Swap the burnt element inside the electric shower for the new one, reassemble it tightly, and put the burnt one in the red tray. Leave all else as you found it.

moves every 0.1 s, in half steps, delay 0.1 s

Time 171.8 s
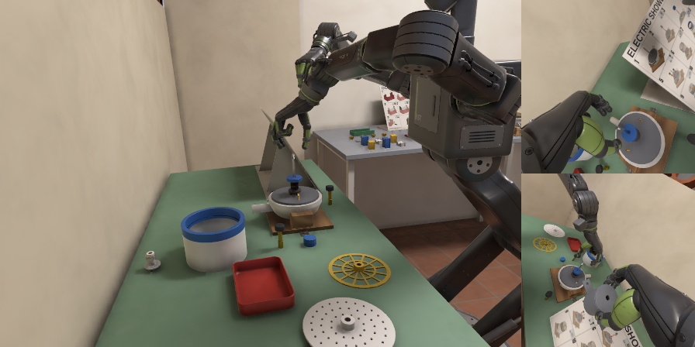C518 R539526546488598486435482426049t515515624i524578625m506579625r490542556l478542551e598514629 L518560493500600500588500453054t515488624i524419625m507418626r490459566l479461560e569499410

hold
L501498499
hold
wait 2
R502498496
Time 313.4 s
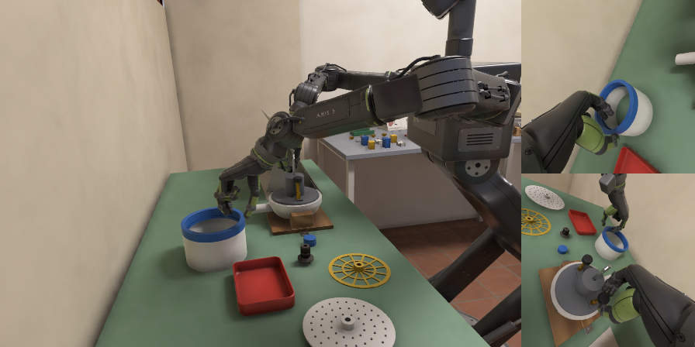C518 R517578504500600501438501421020t515529625i524565625m506563626r490540566l479539559e561523594 L480584439484597481589506455034t515478624i524429625m507428625r490460566l479461560e571517396

R503502500500452500500t500505498i500499499m500499499
R504502502500466500500t500514496i499495499m500496498r500500498l500501498
R506502500500476500500t501522493i499490498m500494497r500500497l501500497
R506502500500496500500t501523492i499489497m500492496l501500497
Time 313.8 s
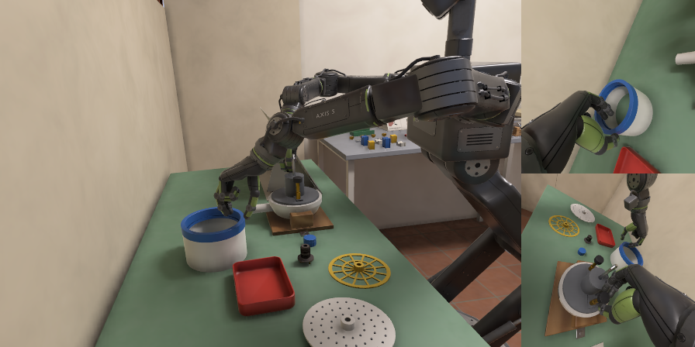C518 R517578504500600500462500407018t516531624i523565625m506562625r490540564l479539558e561527594 L480584439484597481589506455034t515478624i524429625m507428625r490460566l479461560e571517396

R506502500500522500500r500500497l501501497e500480497
R503502500500546500500r500500497l501500498
R503500500501564499500l500500498e497484491
R501500501501574499500t504522493m500491497r500500497l500500498e492498483
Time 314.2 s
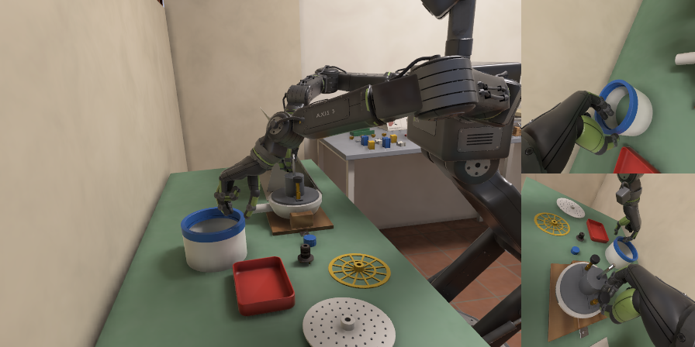C518 R517579504500600500437500423017t513532624i524564625m506562625r490540561l479539555e561523594 L480584439484597481589506455034t515478624i524429625m507428625r490460566l479461560e571517396

R501500501500582500500
R501500501501590501500t505522493r500501497l500501498
R501502499501596501500
R501502499500602500500e475488420
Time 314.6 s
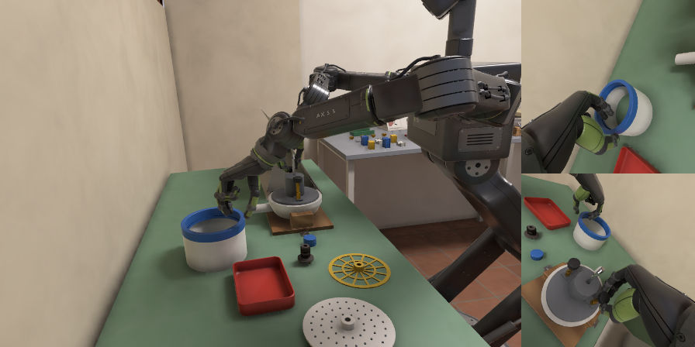C518 R517579504501600500402501478017t514531624i524564625m506562625r490541558l479540552e558521585 L480584439484597481589506455034t515478624i524429625m507428625r490460566l479461560e571517396

R501502501500606500500t505522492r499501499l500501499
R501502501501608501500
R500502500501610501500e484508398
R499504501500610500500t506522492r500501499l500501499e492494398
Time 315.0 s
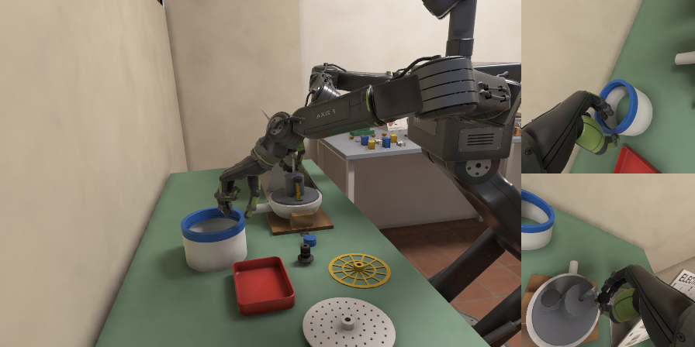C518 R517579504500600500416500554017t514531624i524563625m506562625r490542557l478541552e554521566 L480584439484597481589506455034t515478624i524429625m507428625r490460566l479461560e571517396

R500502503500590500500
R500502503501546501500
hold
hold
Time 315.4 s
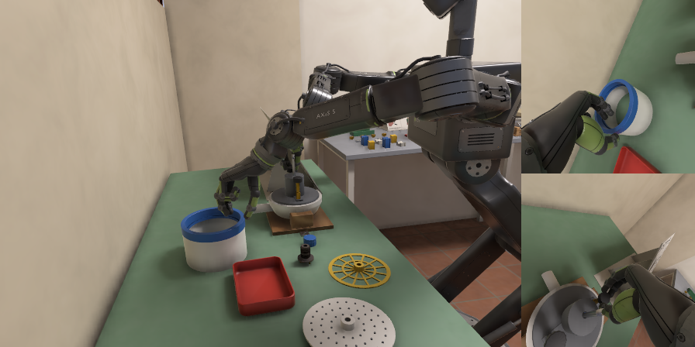C518 R517579504500600500444500583017t514531624i524563625m506561625r490542556l478542551e554521556 L480584439484597481589506455034t515478624i524429625m507428625r490460566l479461560e571517396

hold
R500502503500498500500t503513497i499495499m500496499
R500502503500494500500t500501500i500499500m500499500e501490499
R500498503501478501500t500498500i500502500m500502500e505472512
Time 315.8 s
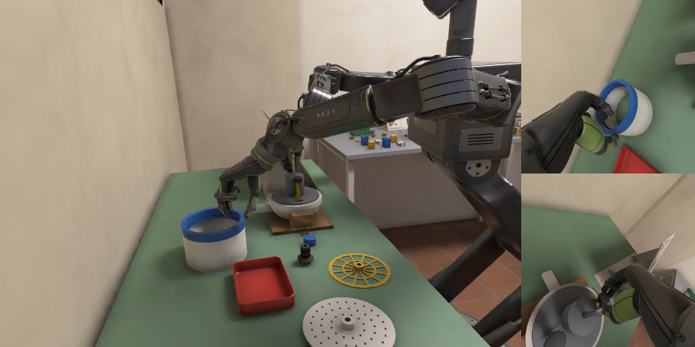C518 R517579504500600500443500582018t515530625i524564625m506562625r490542556l478542551e554519556 L480584439484597481589506455034t515478624i524429625m507428625r490460566l479461560e571517396

R500496503501456501500t500496500i500504500m500504500e506466527
R500494503500430500500t500494499i500507500m500508500r500499502l500499501
R500494503500408500500t500494499i500505500m500508500r500499504l500498504
R503494503499400501500t500496499m500505500l501498506
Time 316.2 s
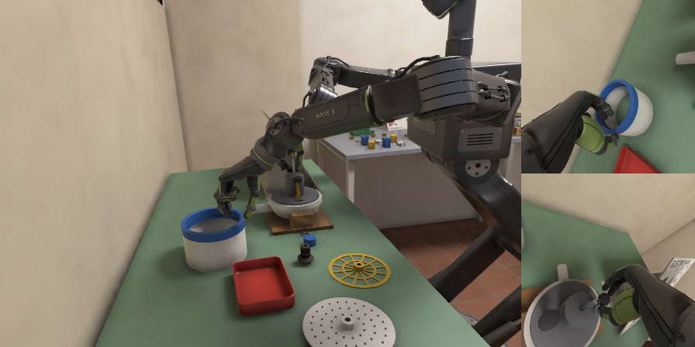C518 R517578504501600501410500545030t514524624i524570625m506569625r490541558l478541552e555514567 L480584439484597481589506455034t515478624i524429625m507428625r490460566l479461560e571517396

R503494503499400501500t500499500r500499506l501499503
R501494501500398500500r500499505l500500502
R501496501499404501500r500499505l500500502
R501496501499440501500r500500502e514510544
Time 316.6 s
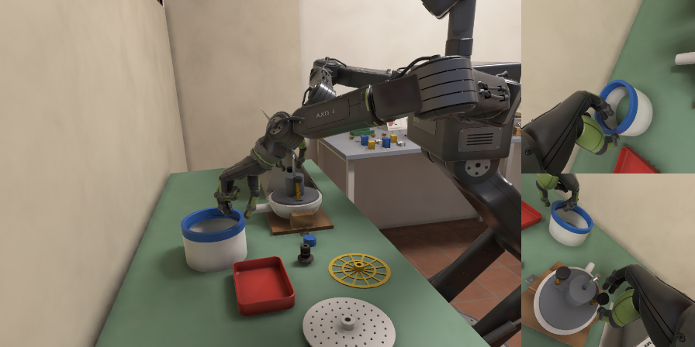C518 R517578504500600501404501471033t514523624i524570625m506571625r490540564l478540556e559517586 L480584439484597481589506455034t515478624i524429625m507428625r490460566l479461560e571517396

R501496501499480501500r500500502
R500496500l500500501
Rl500500501
hold
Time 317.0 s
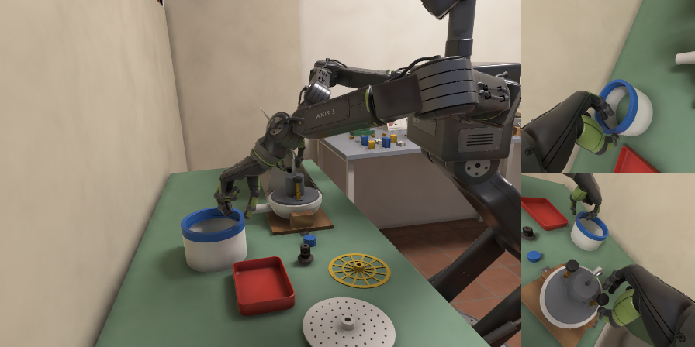C518 R517578504500600500407500463033t514523624i524570625m506571625r490540566l478540558e559517588 L480584439484597481589506455034t515478624i524429625m507428625r490460566l479461560e571517396

hold
Rl501499501
R503500503
hold
hold
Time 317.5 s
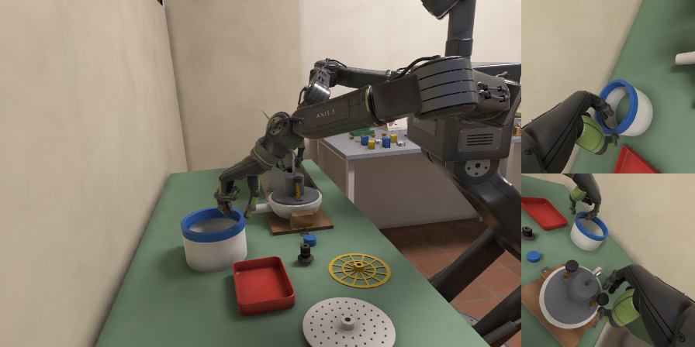C518 R517578504500600500407500463033t514523624i524570625m506571625r490540566l479539559e559517588 L480584439484597481589506455034t515478624i524429625m507428625r490460566l479461560e571517396

hold
R501498501500466500500t501504500i499497500m500496500e507500516 L501516499
R501500501500432500500e513502532 L500534494
R501500504500424500500t500504500i500497500m500496500 L500542494
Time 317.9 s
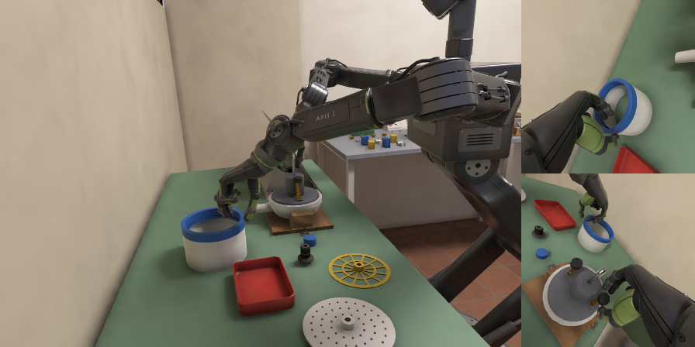C518 R517578504500600501419501441028t515525624i524568625m506568625r490540566l479539559e561517591 L480588438484597481589506455034t515478624i524429625m507428625r490460566l479461560e571518396

R501502504500430500500t500503500i500497500m500496500 L501542499
R501502501499440501500t500503500i500497500m500496500 L503540500
R503502500499452501500t500503500i500497500m500496500 L503534500
R506502500500464500500t500503500i500503500m500496500 L501526501
